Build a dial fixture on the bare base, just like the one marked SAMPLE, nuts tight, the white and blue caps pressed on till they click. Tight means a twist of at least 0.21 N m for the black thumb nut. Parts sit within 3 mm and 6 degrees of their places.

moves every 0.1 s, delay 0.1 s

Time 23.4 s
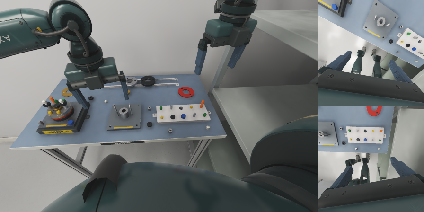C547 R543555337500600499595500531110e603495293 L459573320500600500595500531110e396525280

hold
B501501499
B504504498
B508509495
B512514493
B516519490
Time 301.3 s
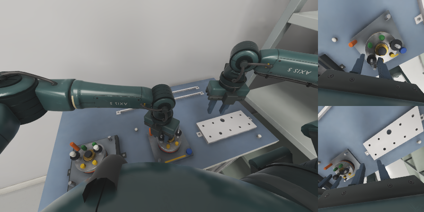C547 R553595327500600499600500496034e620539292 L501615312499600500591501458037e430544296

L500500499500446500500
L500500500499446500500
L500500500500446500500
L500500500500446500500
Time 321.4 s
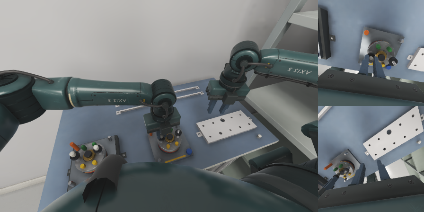C547 R553595327500600499600500496034e620539292 L501611312499600501595500530014e429543296

hold
hold
hold
hold
R513506499500500500494 L499488500
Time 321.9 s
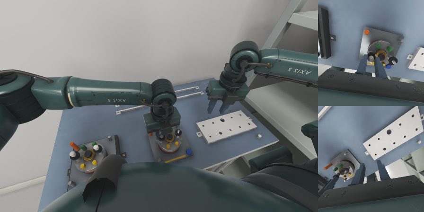C547 R553595327500600499600500496034e620539292 L501611312499600501595500530022e429543296

R527513498 L496476499
R539520496 L483472495
R544522496 L468476489
R547523495 L456482486e456485486
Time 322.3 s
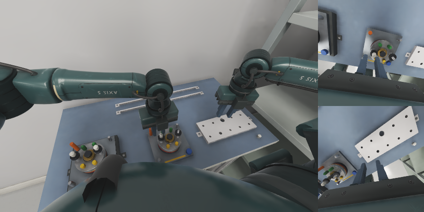C547 R565601326500600499600500496028e624539283 L496602310499600501595500530022e426539295

R547523495 L453487485e455486482
R549524496 L454490485e455491479
R548524496 L457492486
R548524496 L466494489
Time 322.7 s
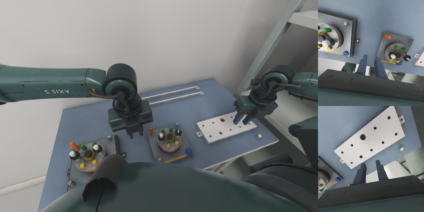C547 R585610324499600499600501496028e628538267 L478596304500600501595500530022e407533288

R546523496e503498478 L475496492
R546523496 L484497495
R543521496 L490498497
R535517496 L495499498
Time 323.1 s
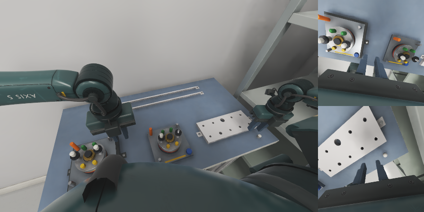C547 R604620322499600499600501496028e629537258 L468595301500600501595500530022e396533282

R526512498
R516508499
R510505499
R505502500
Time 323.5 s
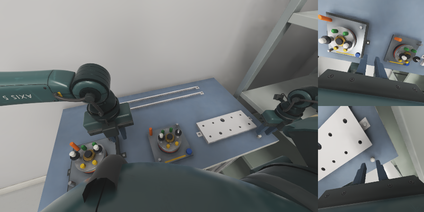C547 R614625321499600499600501496028e629536256 L467594301500600500595500530022e395532281

hold
R500500500
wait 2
R500509500
R500518500
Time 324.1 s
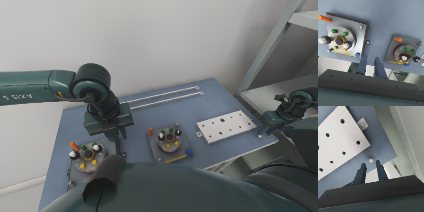C547 R615626321499600499600500495028e629536256 L467594301500600500595500530022e396532281

R500521500
R500518500
R500511500
hold
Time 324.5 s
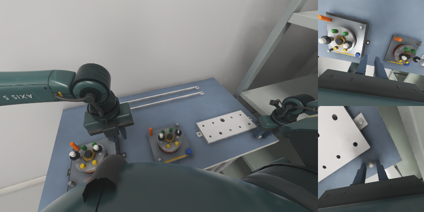C547 R615634321499600499600500495028e629537260 L467594301500600500595500530022e396532281

hold
R500500500500500500472
hold
hold
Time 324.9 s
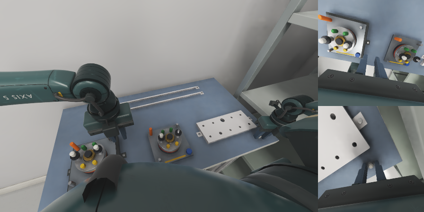C547 R615634321500600499600500495018e629537261 L467594301500600500595500530022e396532281

hold
hold
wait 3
R493490500e501502493
R483481499500501500500
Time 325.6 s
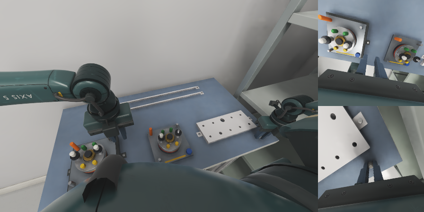C547 R615634321500600499600500495013e629537261 L467594301500600500595500530022e396532281

R468480498500502500500
R455484497500502500500
R448485497500502500500
R447485497499503500500
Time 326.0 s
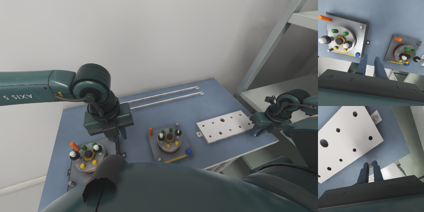C547 R603627320500600499600500493013e629537259 L467594301500600500595500530022e396532281

R448486496499503501500
R448486497500503501500
R447485497500503500500
R447485497500503500500
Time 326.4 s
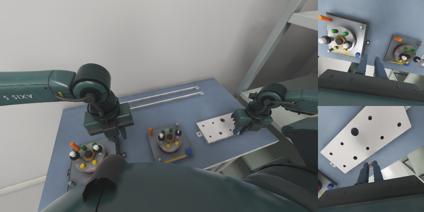C547 R581620319500600499599500489013e628538268 L467594301500600500595500530022e396532281

R447486497
R448486497500503501500
R447486496
R448485496500503500500e474502550
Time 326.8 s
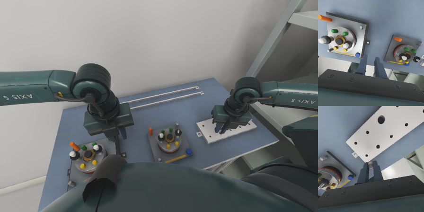C547 R559614318500600499599500486013e623541284 L467594301500600500595500530022e396532281

R447485497500503500500
R448485498500503500500
R449486497499503501500
R452487497
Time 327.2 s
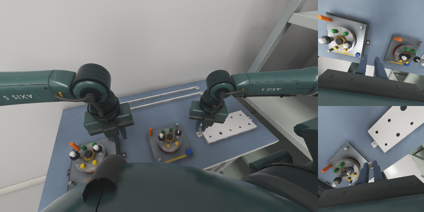C547 R537608317501600499598499482013e610542305 L467594301500600500595500530022e396532281

R461493497500502501500
R473499498
R486505499500501500500
R494507499
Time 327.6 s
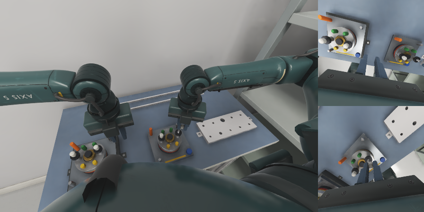C547 R521605316500600499598500479013e596542318 L467594301500600500595500530022e396532281

R499506500
hold
hold
hold
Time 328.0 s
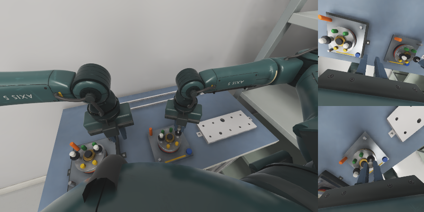C547 R519607316500600499598500478013e594543320 L467594301500600500595500530022e396532281

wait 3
R500503500e498496501
R500506500e498498501
R500507500e499503500
R500508500
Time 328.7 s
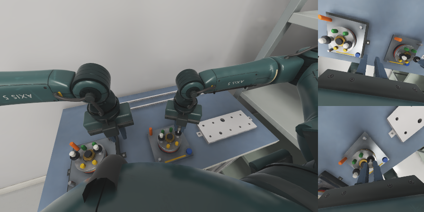C547 R519608316500600499598500478013e594542320 L467594301500600500595500530022e396532281

R500508500
R500508500
R500507499
R500507499
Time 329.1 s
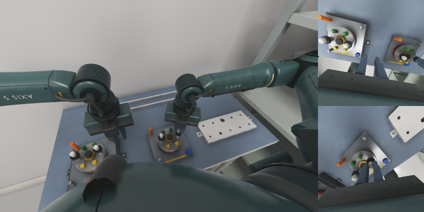C547 R519611316500600499598500478013e593545320 L467595301500600500595500530022e396532281

hold
hold
hold
R500502500
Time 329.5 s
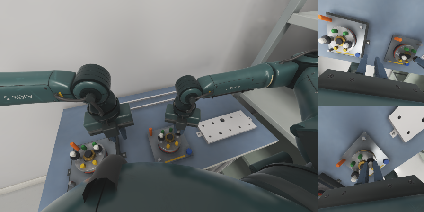C547 R519612316500600499598500478013e593545320 L467595301500600500595500530022e395533281

R500498500
hold
hold
hold
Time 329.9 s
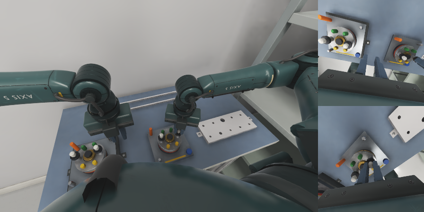C547 R519612316500600499598499478013e593545320 L467594301500600500595500530022e396532281

hold
hold
R500498500500501500515
R500498500500501500508
R500499499500500500500
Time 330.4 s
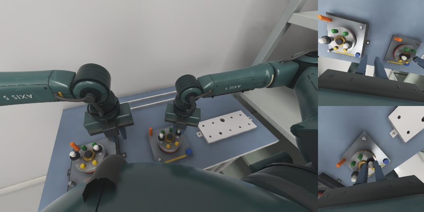C547 R519611316500600499597500478023e593545320 L467594301500600500595500530022e396532281

hold
R500500500
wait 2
R501488500 L492495498500500500538
R504477501500500500538 L484491495
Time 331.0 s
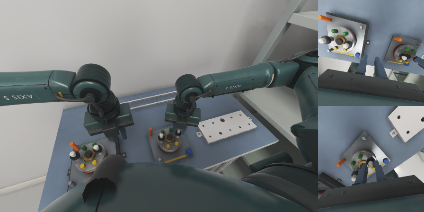C547 R519611316500600499598500478021e594545320 L467595301500600500595500530022e396532281

R516473505500498500500 L481489494
R531477510500496500500 L485491494
R542483515500495500500 L490493497
R547489516500494500500 L493495498
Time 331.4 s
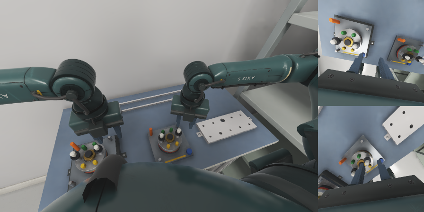C547 R526602318500600499598500481040e601540315 L461591299500600500595500530050e390531276

R547492516500494500500 L495498499
R547493515500495499500
R545493515500495499500
R542493514500495500500
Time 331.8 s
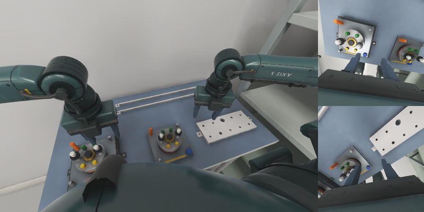C547 R545598324500600499599500489059e616539298 L459589298500600500595500530060e388530274

R533495511500496500500
R523496508500497499500
R515498505500498499500 L500500500
R510499503
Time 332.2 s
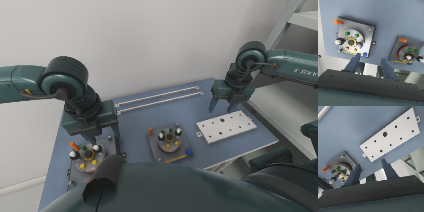C547 R559595329500600499600500495059e622539288 L458590298500600500595500530060e388530274

hold
hold
R500500501
hold
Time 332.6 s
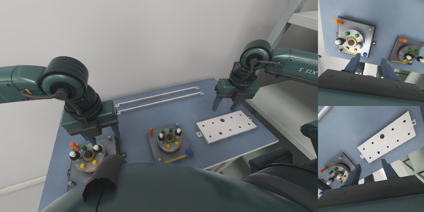C547 R562595330500600499600500495059e623539286 L459590298500600500595500530060e388530274

R500500500
hold
hold
hold
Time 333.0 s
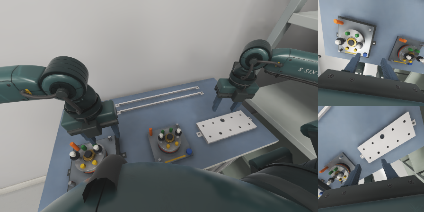C547 R562595330500600499600500495059e623539286 L459589298500600500595500530060e388530274

hold
hold
hold
hold
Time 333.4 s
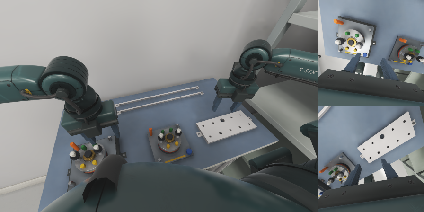C547 R562595330500600499600500495059e623539286 L459589298500600500595500530060e388530274

done
